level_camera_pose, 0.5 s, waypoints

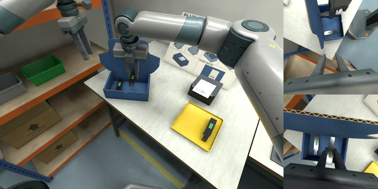R -40 423 494, 2 99 13, 99 0 -13, 24. L -249 339 548, 10 99 -3, -11 -2 -99, 40. Base. Head 9 48. Camera 526, 0 75 66, 100 0 0
R490606373502599513599500487024 L438585387510599497489498401040 B500500500 E500500

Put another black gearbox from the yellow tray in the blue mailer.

R483609374502599514599500489000 E500501
